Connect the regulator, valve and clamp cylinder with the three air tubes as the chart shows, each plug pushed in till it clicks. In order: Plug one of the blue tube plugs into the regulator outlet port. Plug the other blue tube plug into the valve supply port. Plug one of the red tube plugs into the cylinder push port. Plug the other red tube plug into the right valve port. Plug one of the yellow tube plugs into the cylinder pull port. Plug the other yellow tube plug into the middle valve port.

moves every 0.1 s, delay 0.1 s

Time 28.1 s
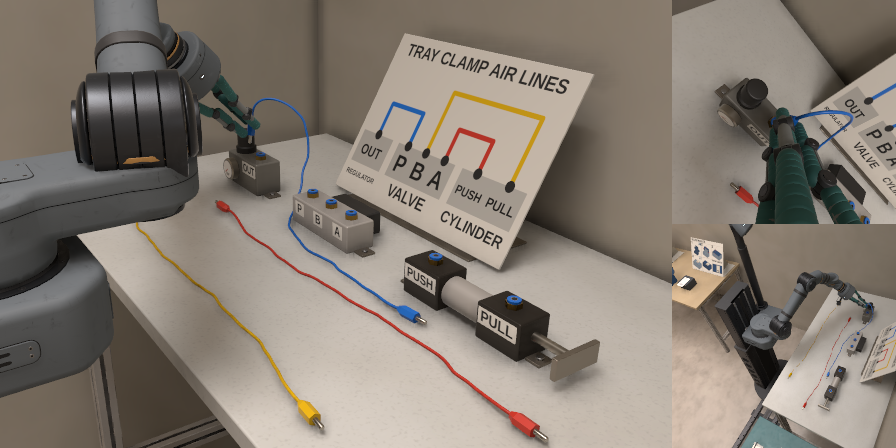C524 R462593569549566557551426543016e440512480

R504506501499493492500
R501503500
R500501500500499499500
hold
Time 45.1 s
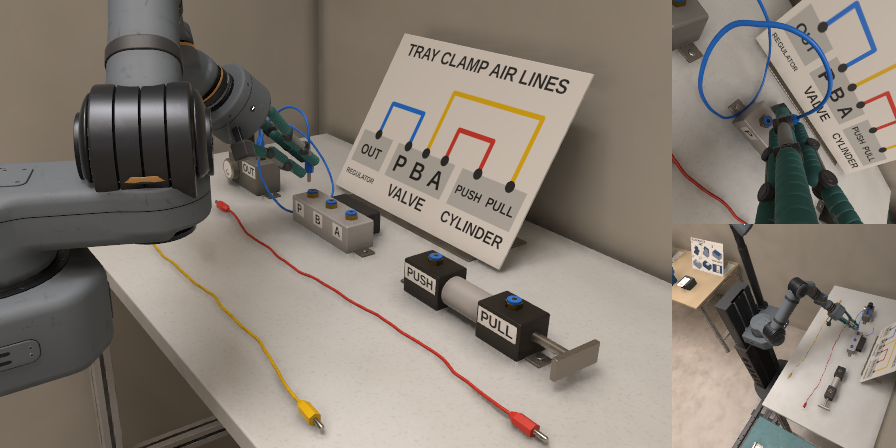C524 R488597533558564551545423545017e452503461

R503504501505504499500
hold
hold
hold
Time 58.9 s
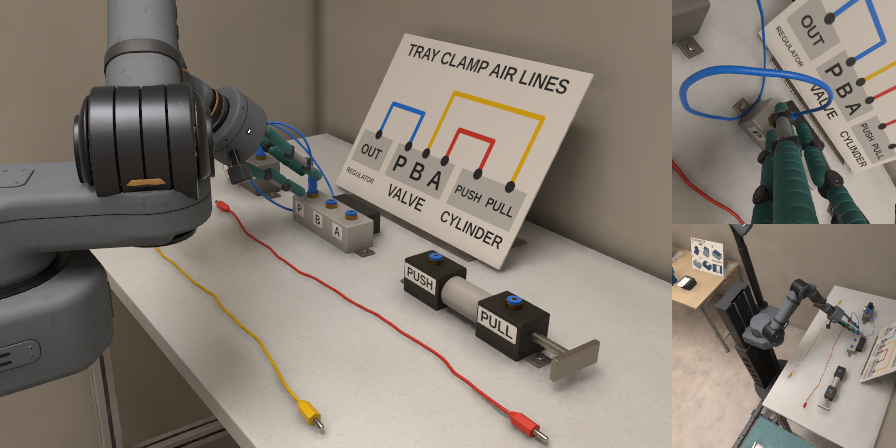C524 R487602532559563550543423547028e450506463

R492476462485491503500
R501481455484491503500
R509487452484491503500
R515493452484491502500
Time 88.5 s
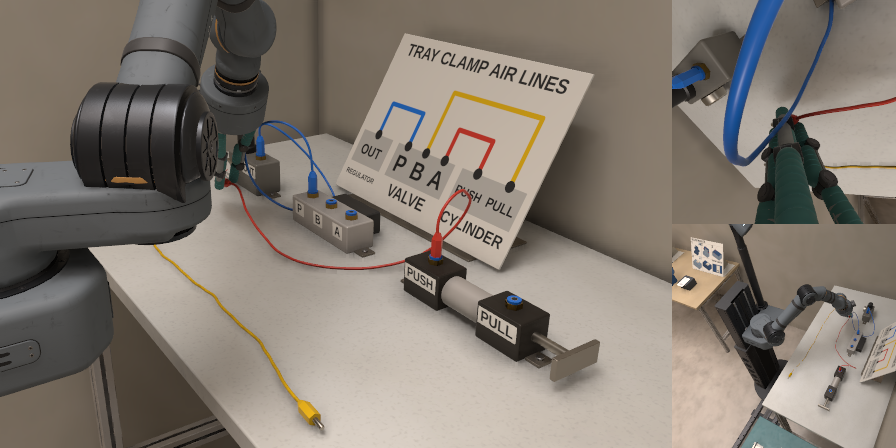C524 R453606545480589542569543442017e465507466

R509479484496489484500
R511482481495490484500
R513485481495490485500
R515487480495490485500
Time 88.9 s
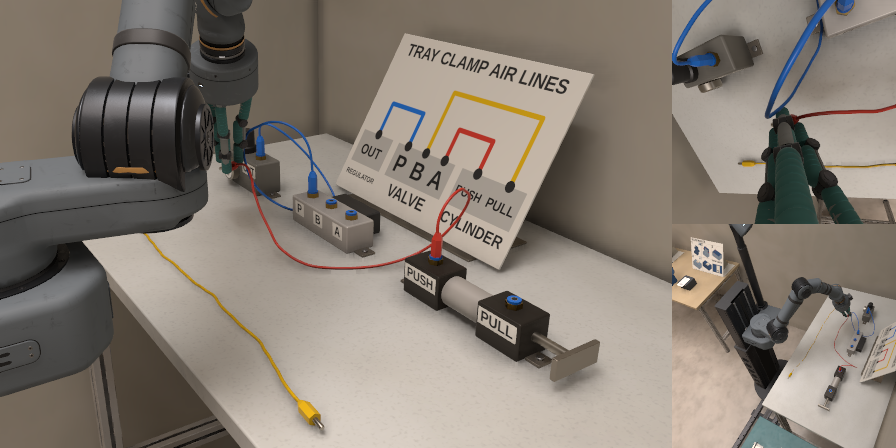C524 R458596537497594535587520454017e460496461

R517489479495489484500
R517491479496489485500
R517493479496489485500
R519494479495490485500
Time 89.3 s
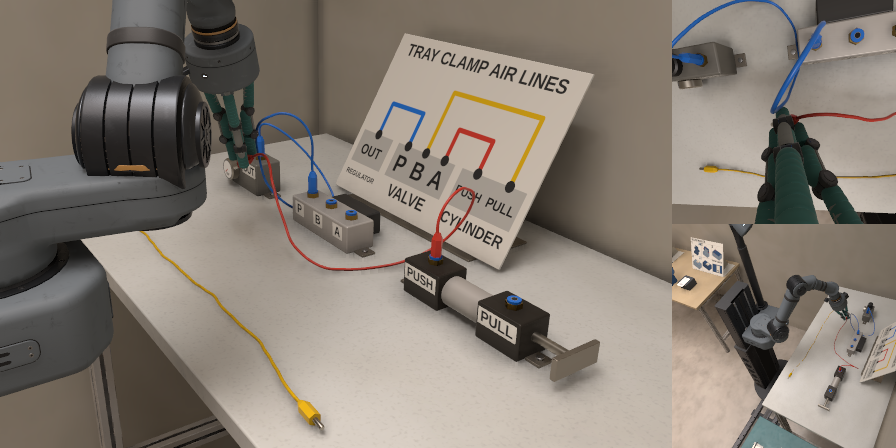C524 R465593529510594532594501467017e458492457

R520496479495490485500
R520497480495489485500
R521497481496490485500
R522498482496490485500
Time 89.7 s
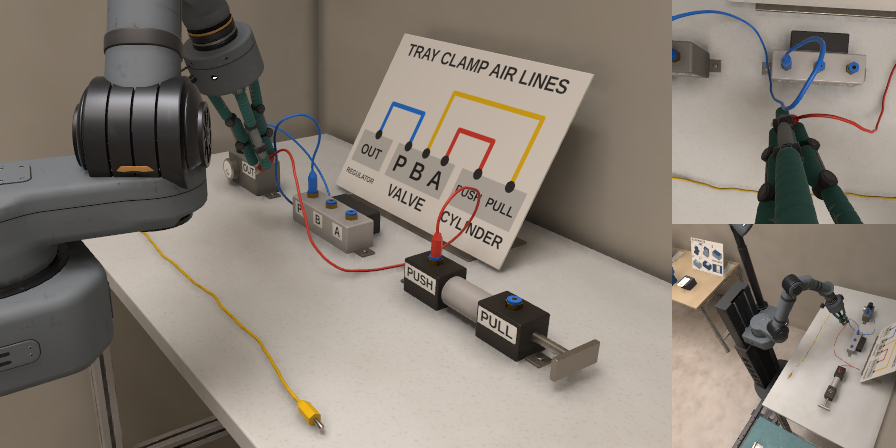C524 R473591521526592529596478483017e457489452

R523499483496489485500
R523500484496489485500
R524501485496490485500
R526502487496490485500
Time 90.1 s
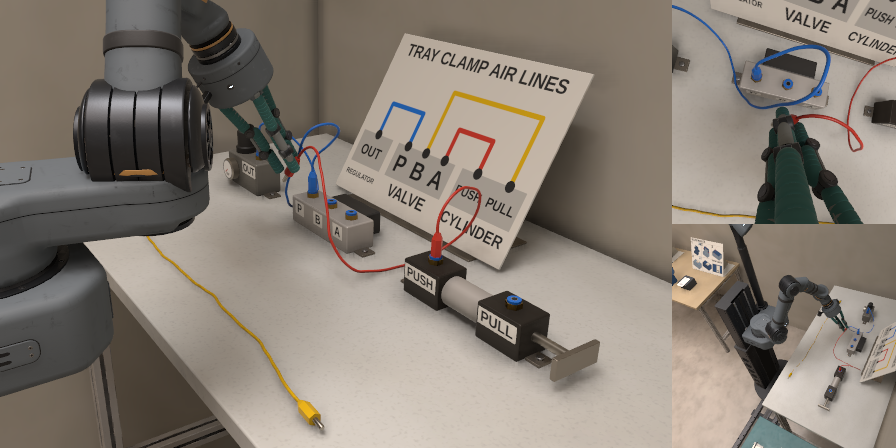C524 R484590514542586531590456500017e457488448

R527504490496490485500
R527505492496489485500
R526507496496489485500
R525509499496490485500
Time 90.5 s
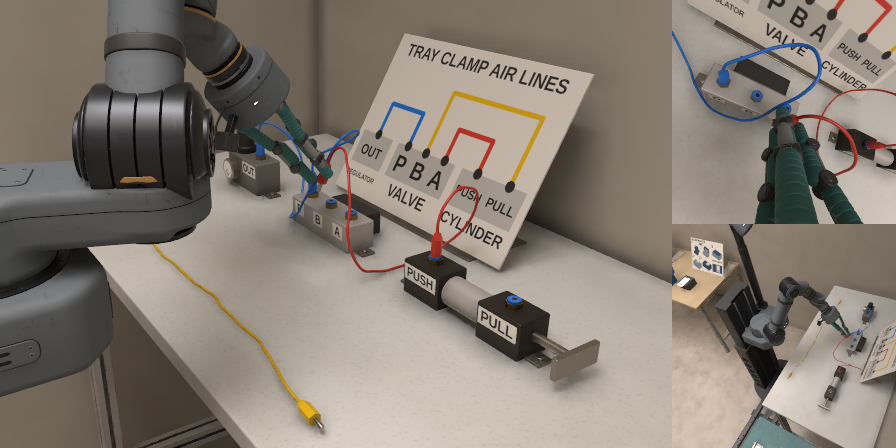C524 R497593510556575535574436519017e458492448

R520512502497490486500
R514512504497489486500
R508509503497491488500
R503506502498494492500
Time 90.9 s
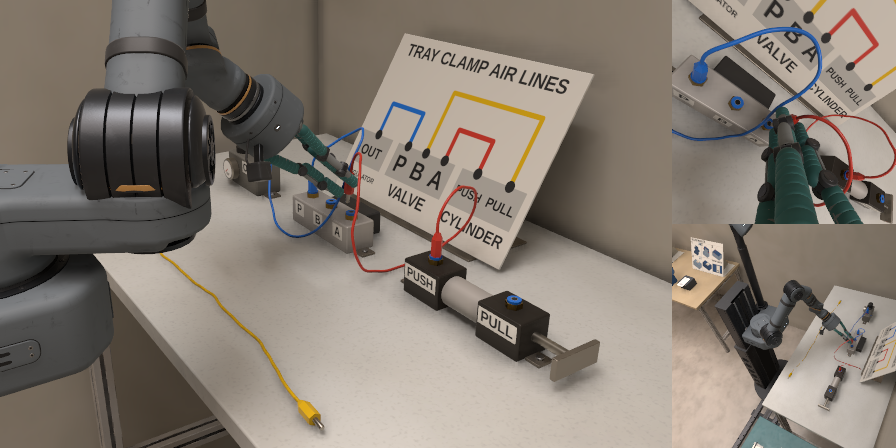C524 R504597511564565540558424530017e458497451

R501504501499497496500
hold
hold
hold
hold
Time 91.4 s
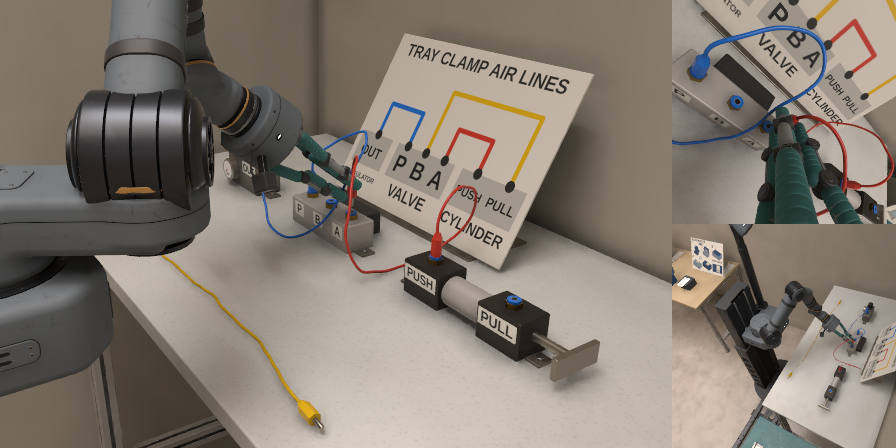C524 R504598512566562542552422533017e458500454

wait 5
R499502500500500498500
R499504500499500497500
R499506500
R500506500500500499500
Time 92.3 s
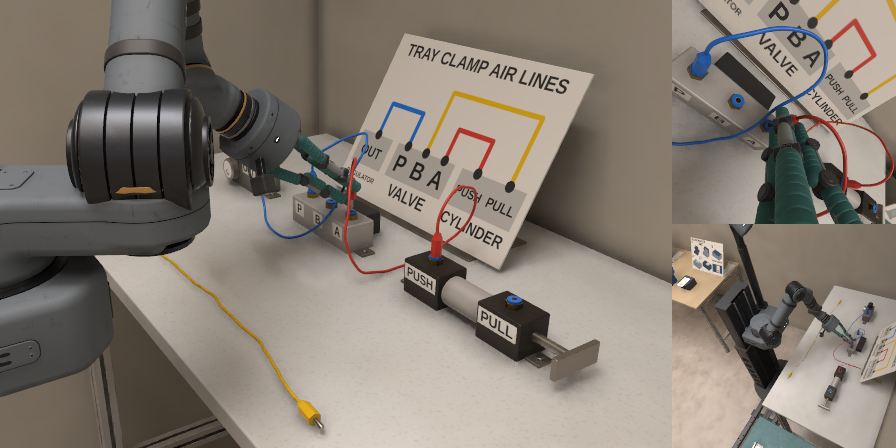C524 R504599512568561541551421533017e457502455

R500508500
R500509500
R500510500
R500513500
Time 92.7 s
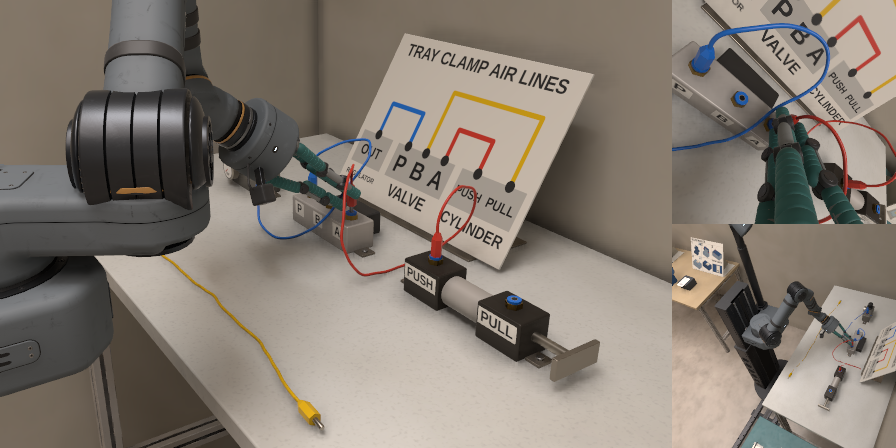C524 R504602512569560542550420533017e456504457

R500513500
R500513500
R501511500
hold
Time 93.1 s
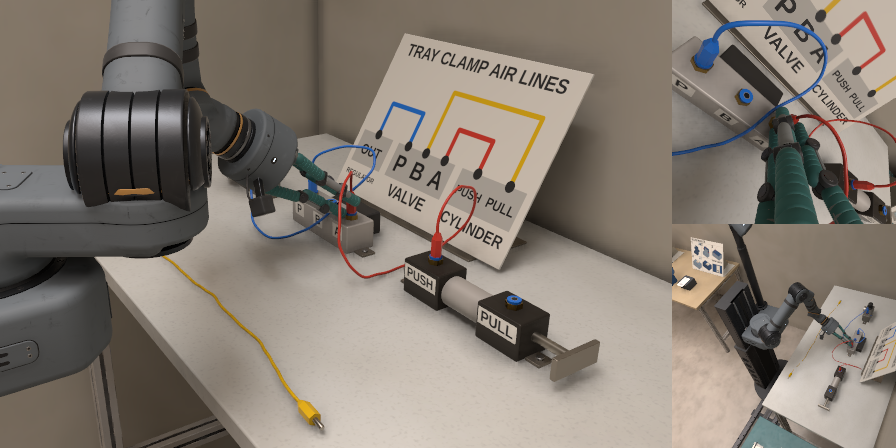C524 R504605512570558542549418532018e455507459

R500509500497499502500
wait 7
R500507500
R500504500
R500502500
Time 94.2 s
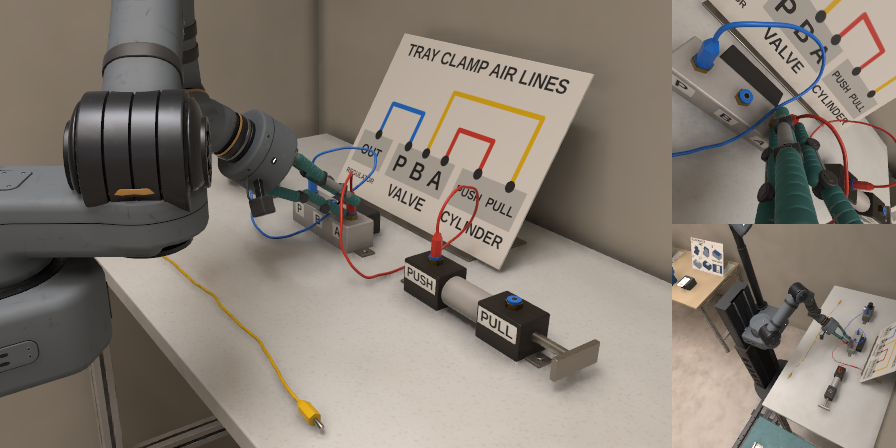C524 R504605512570558542548419532017e455507459

R500500500
R500499500
hold
hold
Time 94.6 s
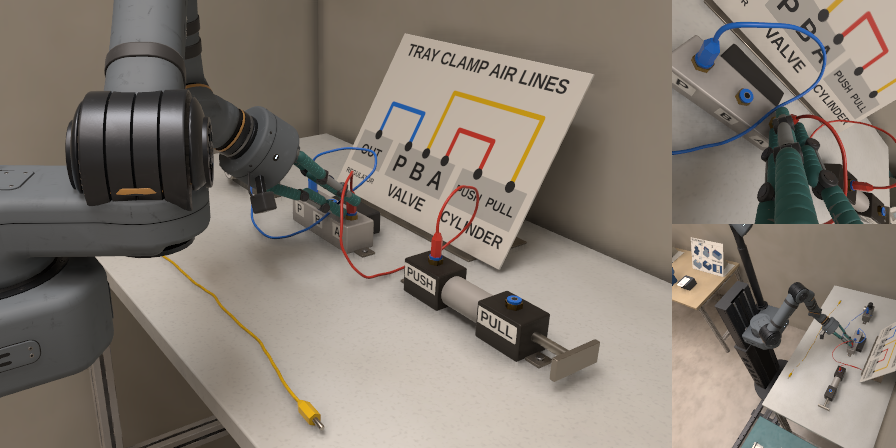C524 R504605512568560542550420534017e456506458

hold
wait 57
R500499499500500500511
hold
hold
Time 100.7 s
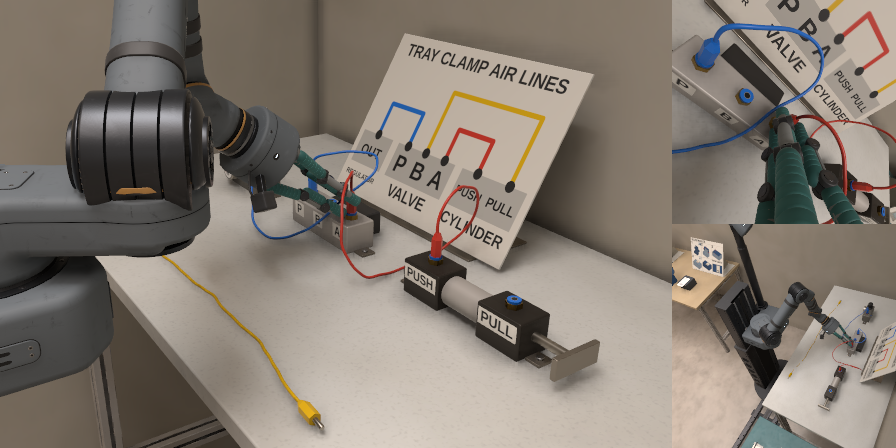C524 R504604512568560541550420534019e456506458

R500501500
R499500500500501500500
R496495498498502501500
R491488495496504502500
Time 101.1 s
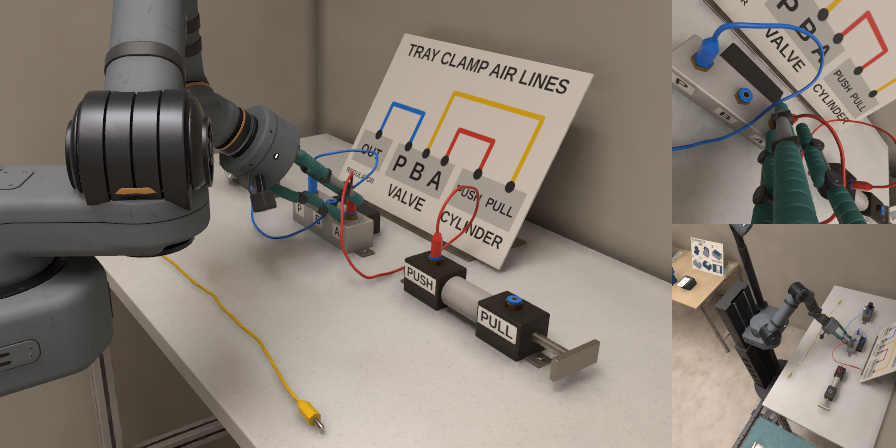C524 R504604511568560541550420534028e456506458

R483480490495507503500
R477475483493509503500
R476476472492509504500
R478480464492509504500
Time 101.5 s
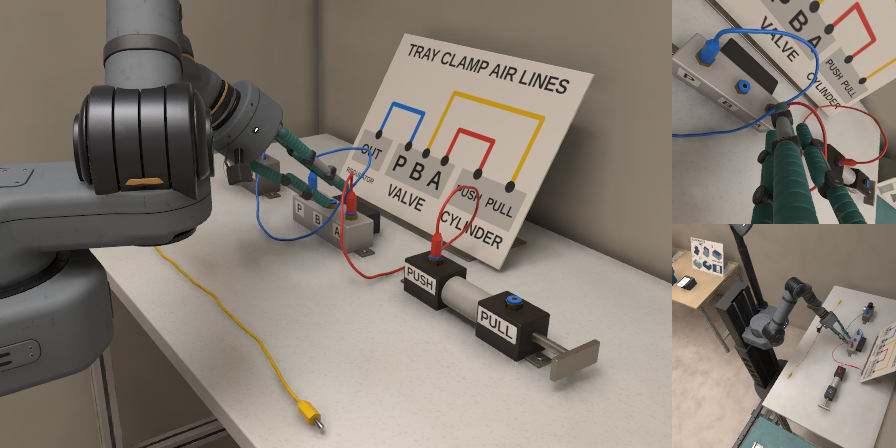C524 R496595505569567528557426535028e451494453

R483486458492510504500
R487492454492510504500
R491497453492510504500
R493500451491510504500
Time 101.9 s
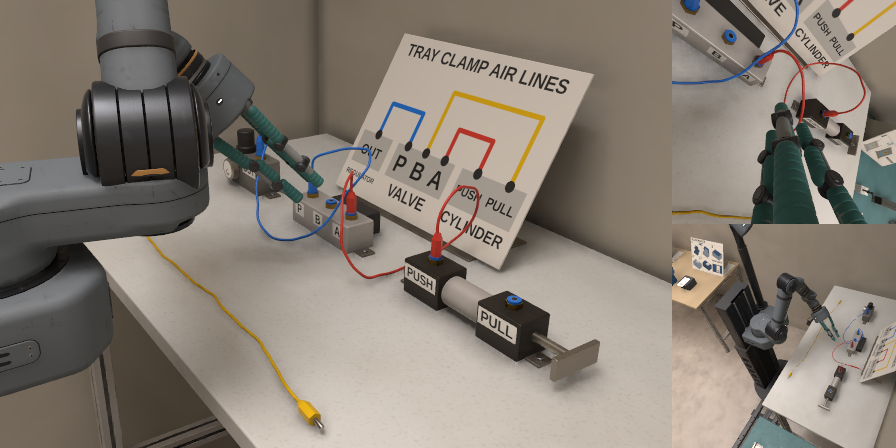C524 R490590489568572514565432535028e450488447

R495502451491510504500
R496504452492510505500
R498505451492510505500
R499506451491510504500
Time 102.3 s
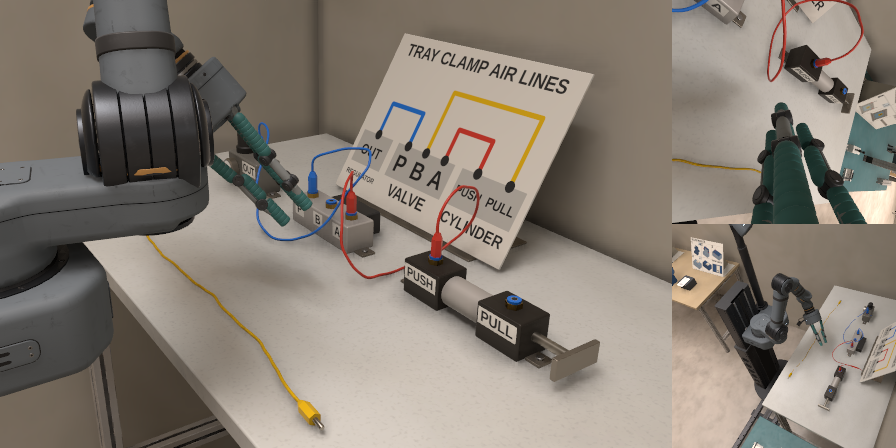C524 R488591466563577494575442532028e452485438

R500508451491510504500
R500510452491510505500
R501511452492510505500
R502513452492510505500e508516473
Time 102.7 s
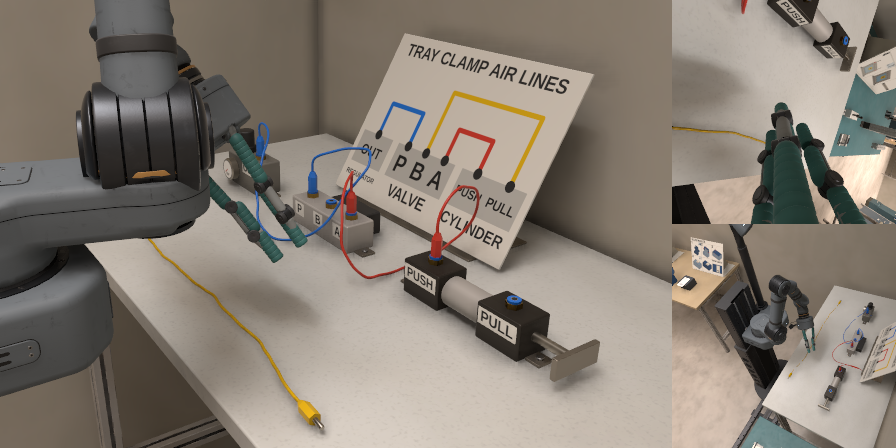C524 R488594448557579478581449529028e454484436

R503515453492509505500e508518474
R502518448491510505500e506518482
R503520454492510505500
R504521464493509505500
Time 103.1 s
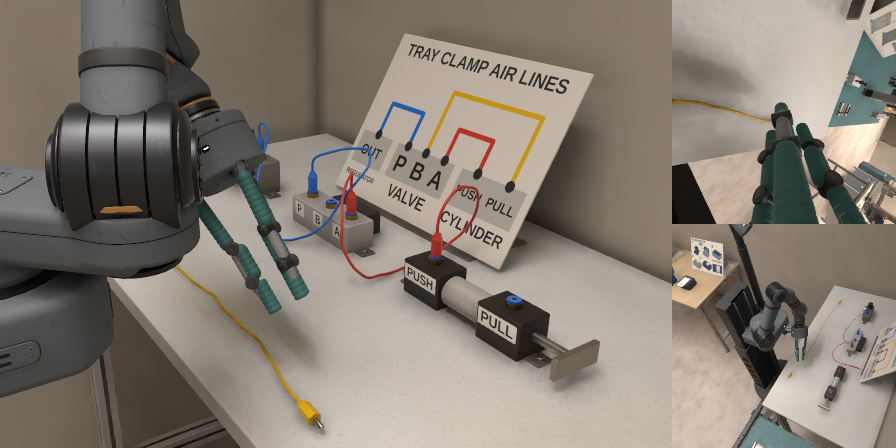C524 R490600427549578461587457523028e457490429

R505521471493509505500e515516508
R504518478493509504500e515519510
R503513487495507503500e514515513
R502509495497504503500e511511511
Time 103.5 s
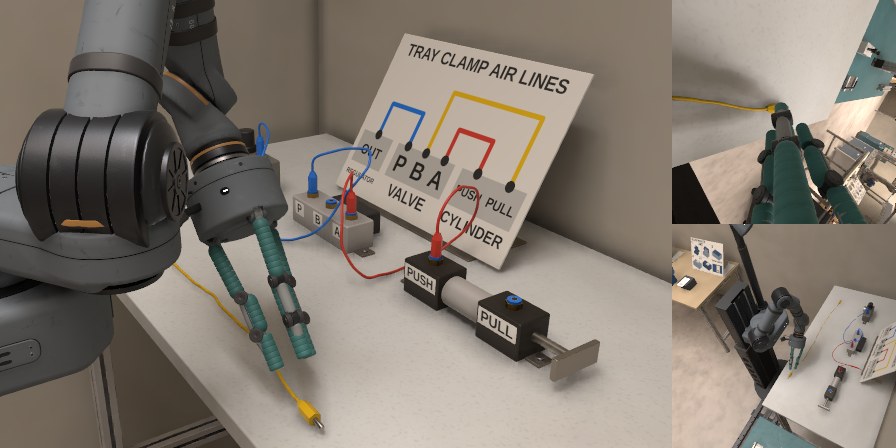C524 R492610413536575445593465514028e464499435

R501505500498502502500e506505506
R500501499500501500500
hold
hold
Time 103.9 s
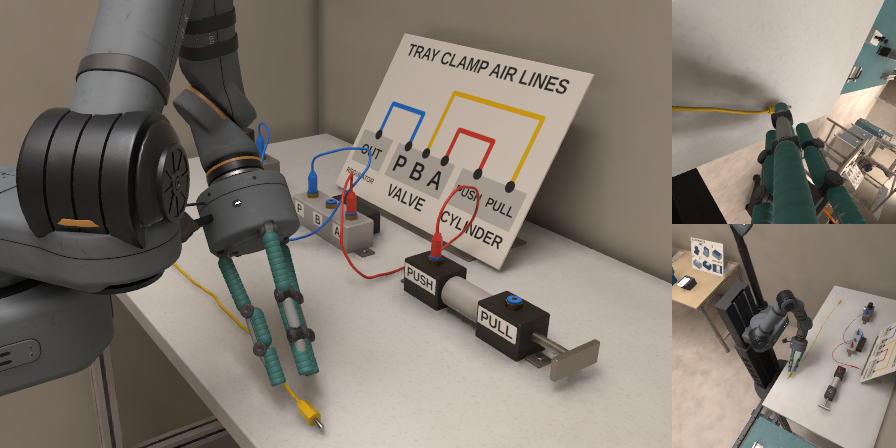C524 R492611413533575443594467511028e465500436

hold
R502505498
R504510495
R505512494
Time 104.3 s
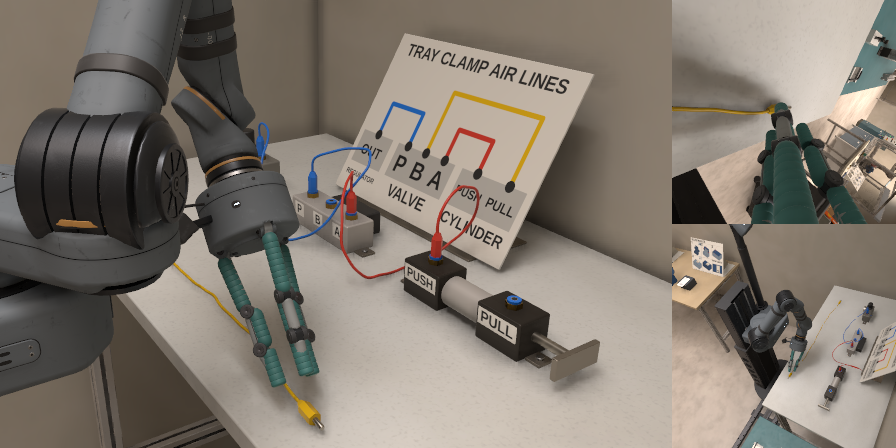C524 R493613412534575443594467512028e466502437

R505513493
R504511494500501500500
R503507495
R502505497
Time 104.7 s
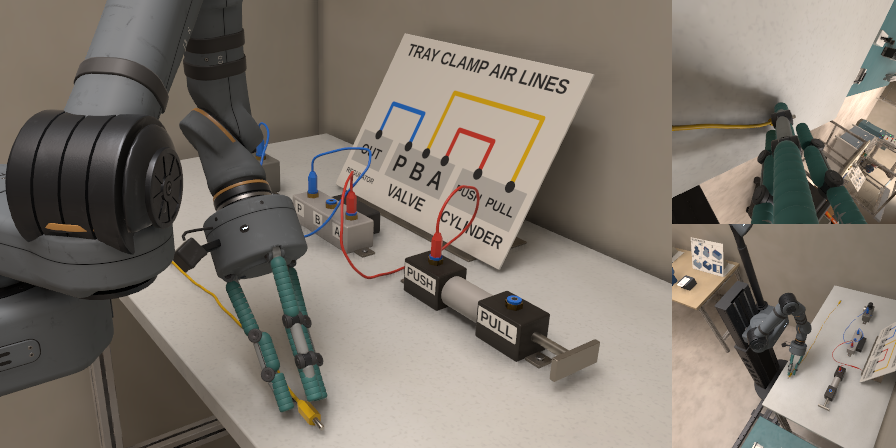C524 R495618409533575442594467511028e468506438

R500503499
R500503499
R500503499500499501490
R500503499500499501490
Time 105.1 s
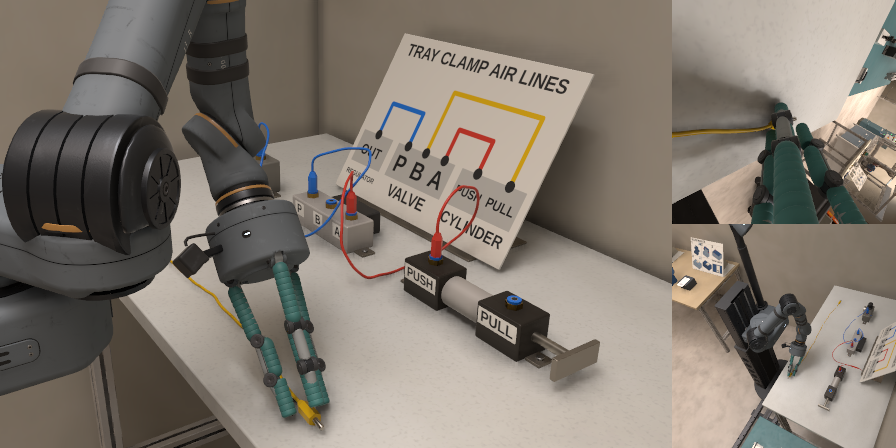C524 R495618409533575442594467511028e468506438

R500503499500500500490
R499503498500500500476
R500501499
hold
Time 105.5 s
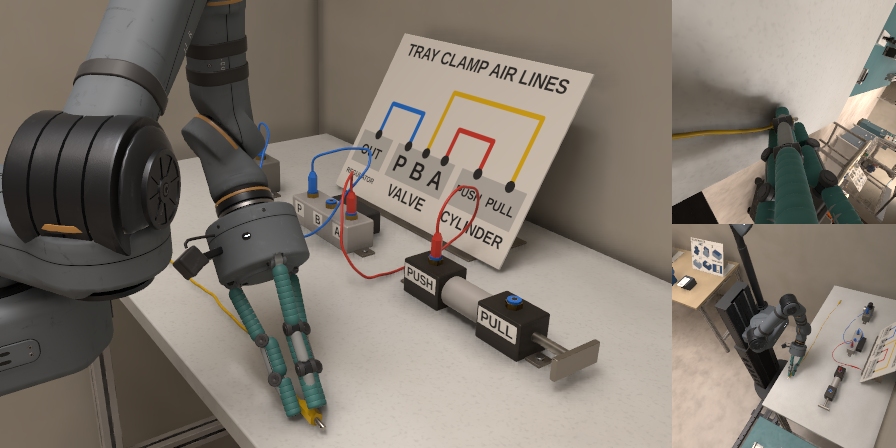C524 R495619409534575443594467511017e468506438

hold
hold
hold
hold
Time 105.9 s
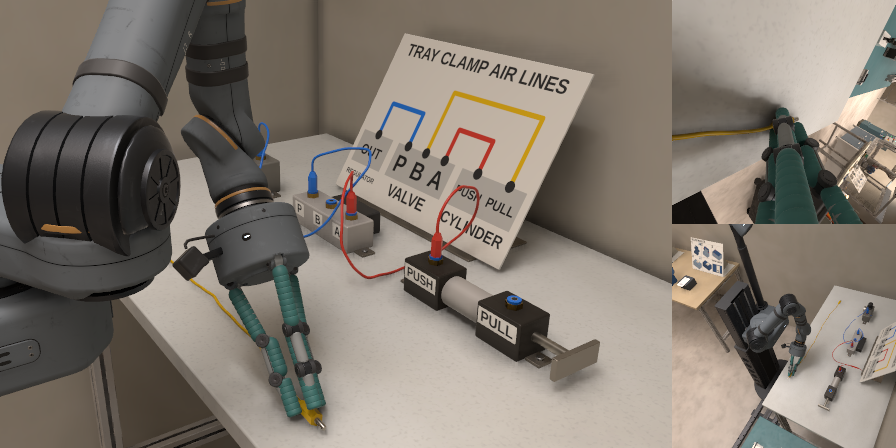C524 R495619409534575443594467511016e468506438

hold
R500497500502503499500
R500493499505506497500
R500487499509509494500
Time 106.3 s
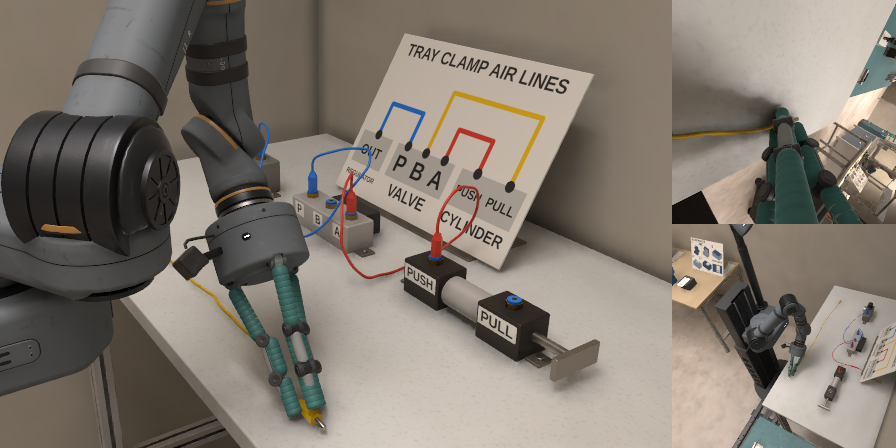C524 R495618409533576444594466508016e468504436

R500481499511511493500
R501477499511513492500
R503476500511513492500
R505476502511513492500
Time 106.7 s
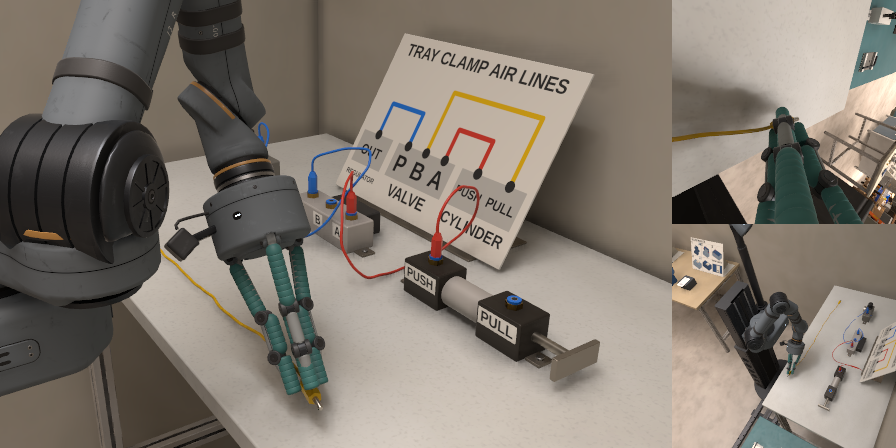C524 R496609409532581451589457485018e466494421

R507477503511513492500
R510479505512513492500
R513481507512512492500
R516483508511512492500
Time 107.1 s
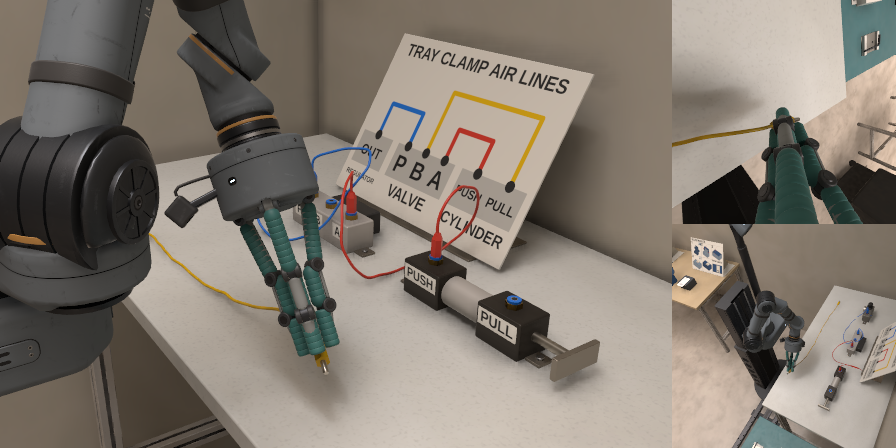C524 R498601410532586460580453464016e465488410

R518486509511513492500
R519488510512513492500
R519490510512512492500
R519491511512512492500
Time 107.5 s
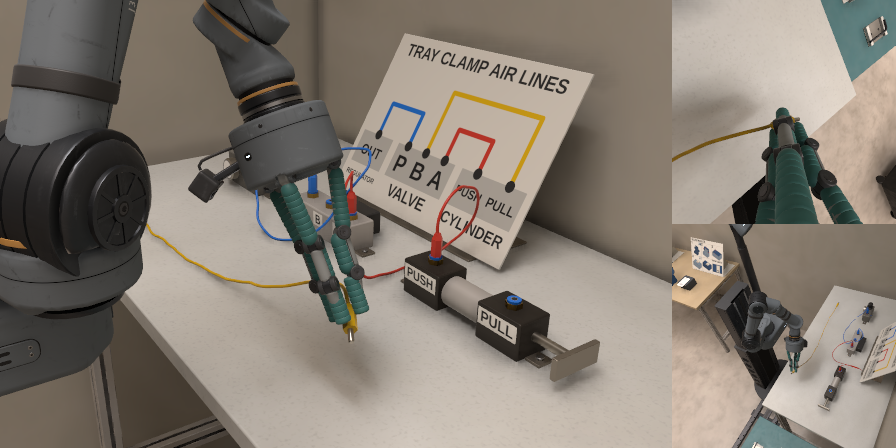C524 R506594414535588469566453441016e464485401

R520492512512512491500
R521494512512512491500
R520495512512512492500
R520496512512512492500
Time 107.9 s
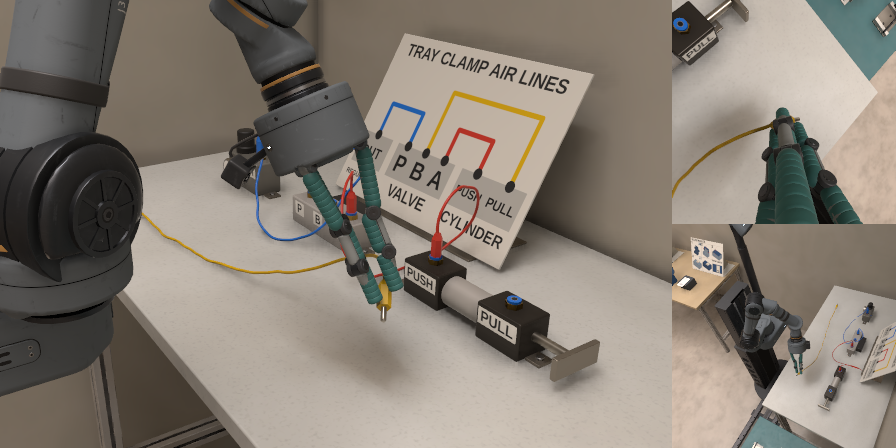C524 R515591420541589479545460420016e464485398

R521497512512512492500
R521498513512512492500
R522498514512512492500
R521498514512513492500
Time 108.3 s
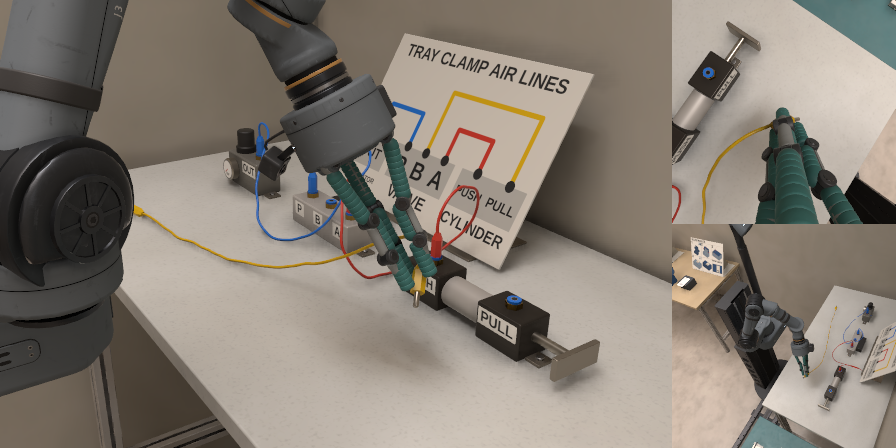C524 R523590425547587486527471408016e465486398

R521499513512513492500e501509503
R521500513512512491500
R521501513513512491500
R521502515513511491500
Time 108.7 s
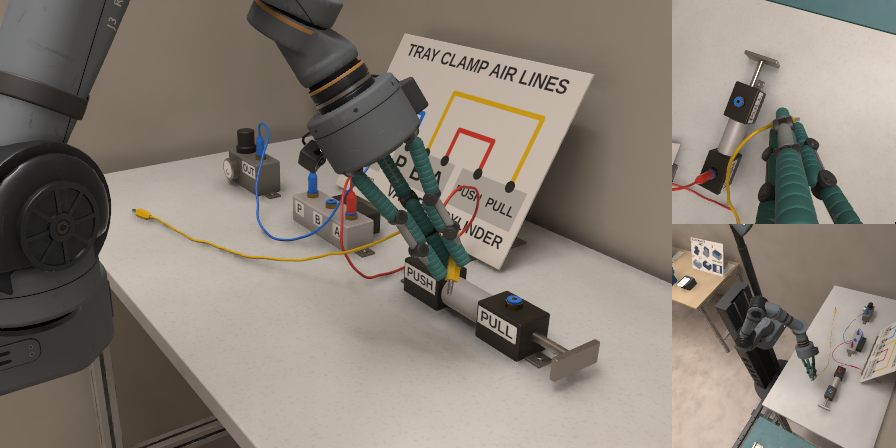C524 R532589431554584491506486401016e467490400

R521503515512512492500
R520503514512512492500
R521505514512512492500
R520507514512512492500e509514513
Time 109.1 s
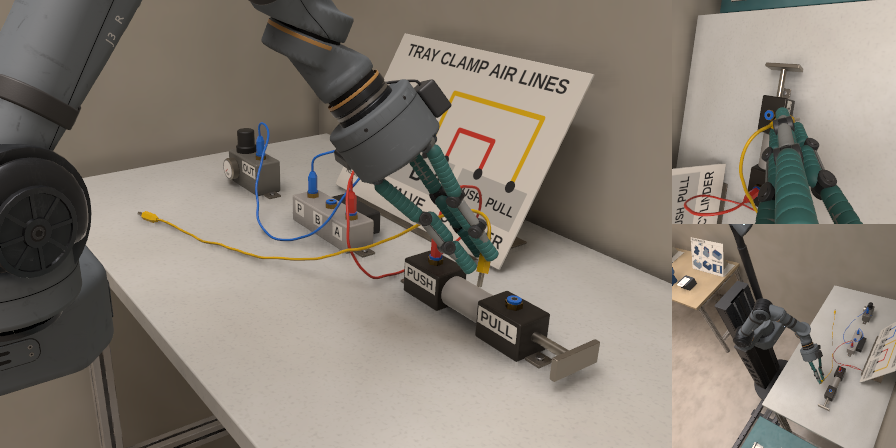C524 R541590437562578495486505401016e469495404

R519508513512512491500e508515514
R515509512512512491500e506514514
R510510509512512492500e504515513
R506508505509510494500
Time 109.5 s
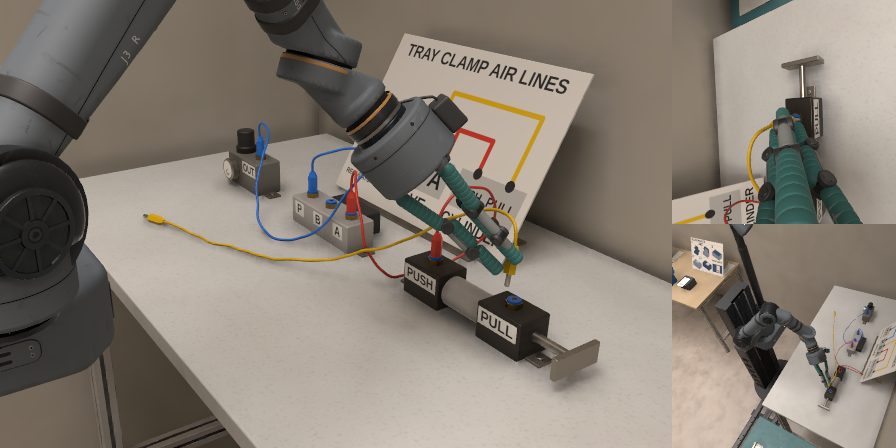C524 R549594443570571496470525408016e473501410

R503506503507507495500
hold
hold
hold
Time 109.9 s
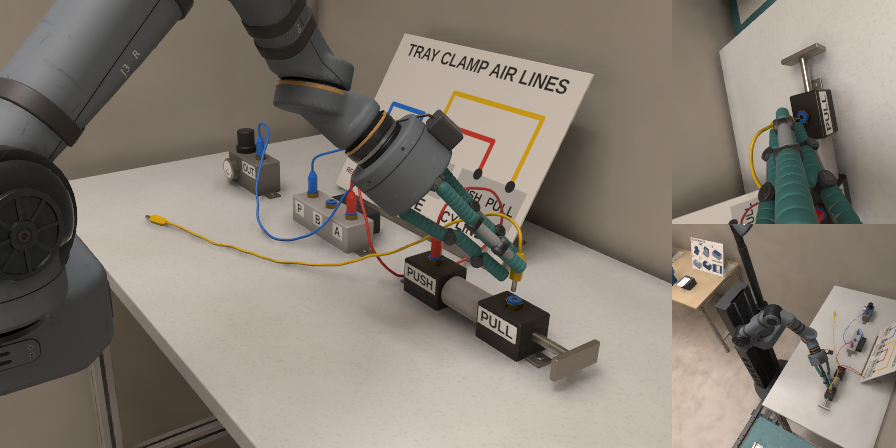C524 R551597445575566496463538415016e473506413

hold
R500501499501500498500
R499501498502500495500
R499502498503500494500e497504502
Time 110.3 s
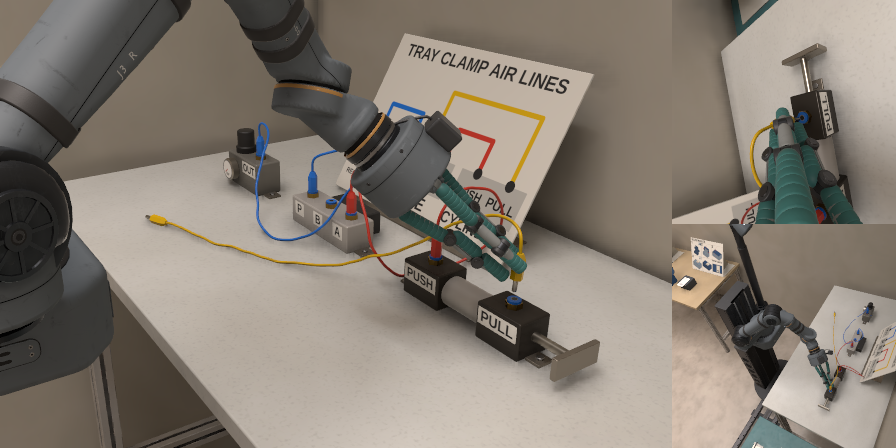C524 R551597445576565497463539416016e473506413

R499502499503500495500
R500501500502500497500
R500500500
hold
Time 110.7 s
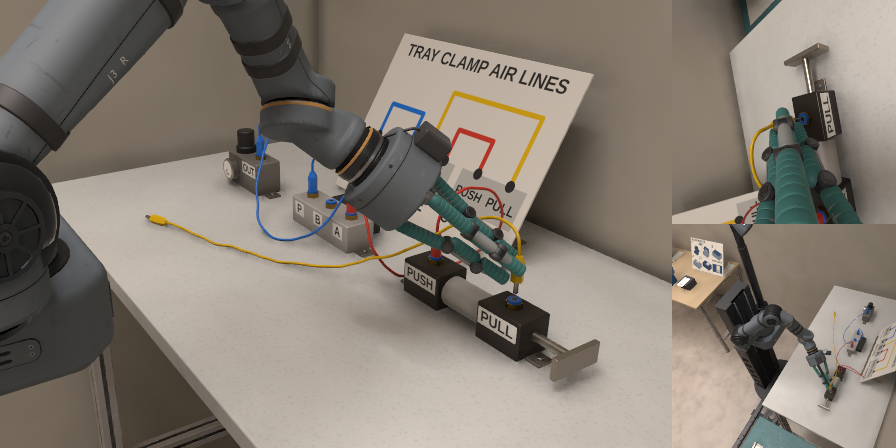C524 R551597444580560499466545417016e471508413

hold
R501502501
R500504501499500500500e504501505
R500506501e505502506
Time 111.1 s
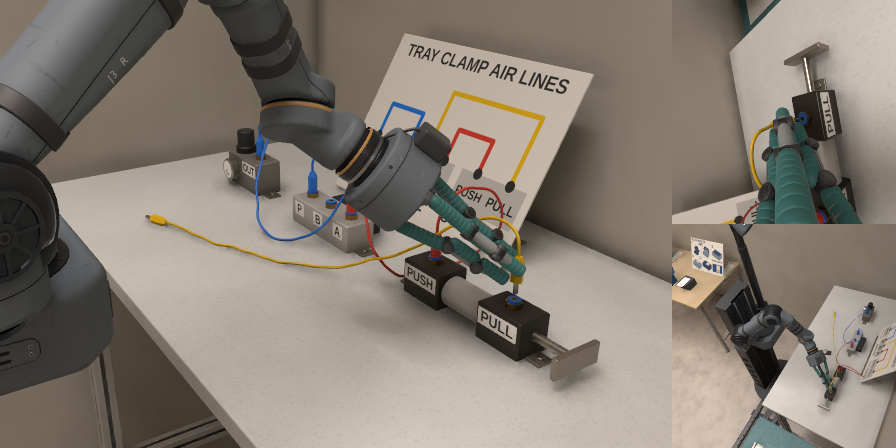C524 R551598444580560499466544417016e471508414

R500506501e504502505
R500507500e504504505
R500509500
R500512500
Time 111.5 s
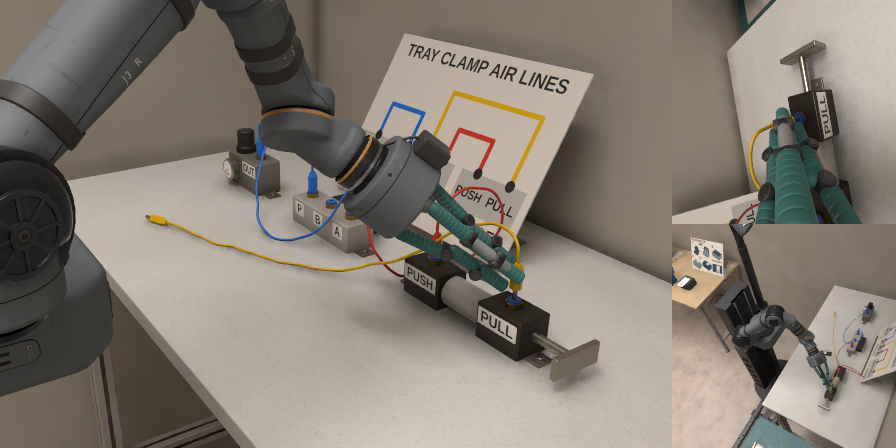C524 R551601445580560499466544417016e473509416

R500513500
R500512500
R500514500
hold
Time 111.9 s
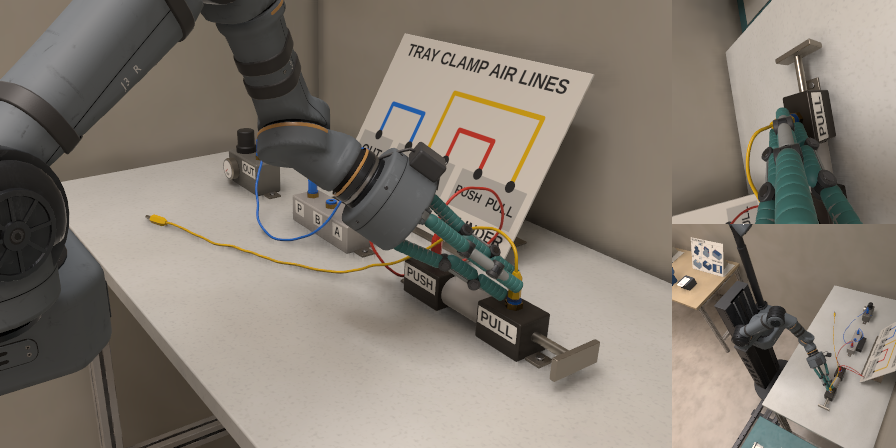C524 R551603445581558499467545417016e473512418

hold
R500507500
R500504500
R500502500
R500500500
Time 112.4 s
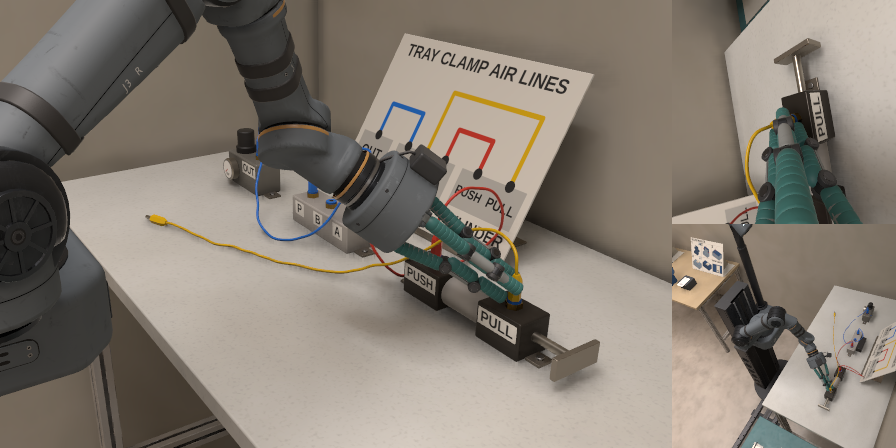C524 R551603445581559499466545417016e473512418

R500499500
hold
hold
hold
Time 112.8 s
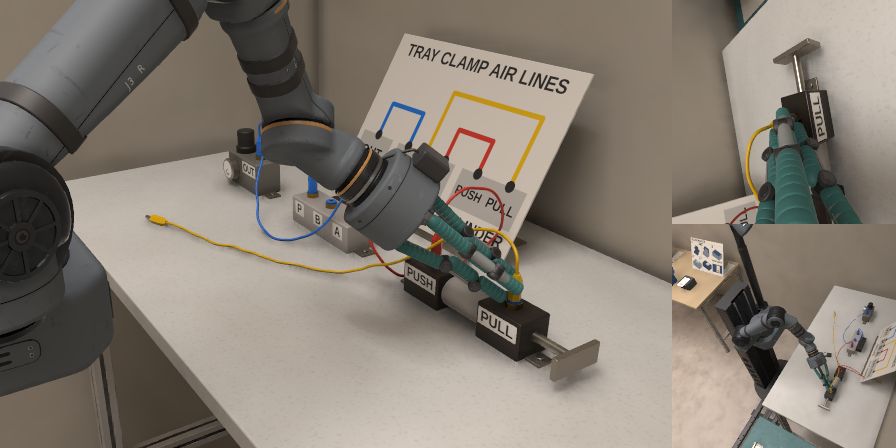C524 R551603445580560499466544417016e474511417

R500499500500500500512
hold
R500500500
hold
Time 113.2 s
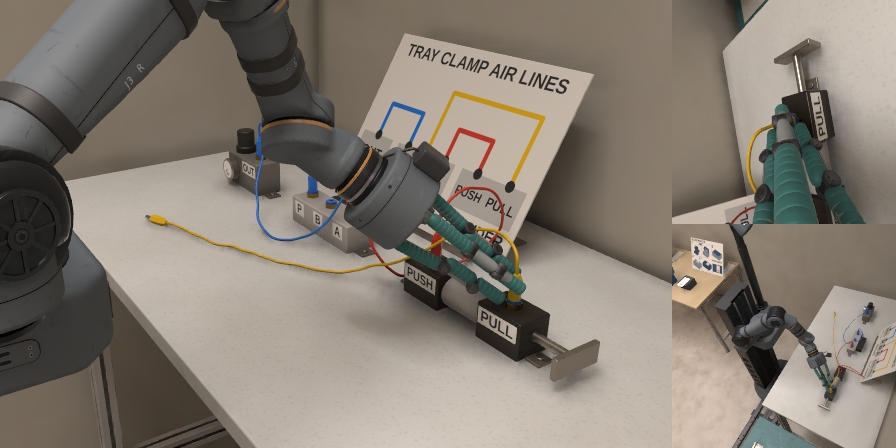C524 R551603445580560499466544417028e474511417

R499500500
R496496501501501503500
R490490502502502506500
R480481504503502509500
